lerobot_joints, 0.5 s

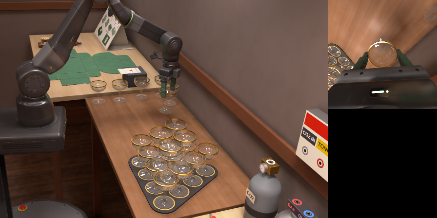R joints -14 45 74 0 61 51, 619 74 185, 0 1 -100, 60 80 0, 80. Torso joints 483. Base. Camera 288 -1490 908, 18 87 -45, 98 -17 6
{"j1.pos": -14.0, "j2.pos": 44.6, "j3.pos": 73.9, "j4.pos": 0.4, "j5.pos": 61.4, "j6.pos": 50.7, "grip.pos": 73, "t1.pos": 483.5, "forward.pos": 0.0, "left.pos": 0.0, "turn_left.pos": 0.0}

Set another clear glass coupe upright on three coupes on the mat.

{"j1.pos": -1.5, "j2.pos": 46.0, "j3.pos": 66.2, "j4.pos": -0.1, "j5.pos": 67.7, "j6.pos": 25.1, "grip.pos": 69, "t1.pos": 483.5, "forward.pos": 0.0, "left.pos": 0.0, "turn_left.pos": 0.0}
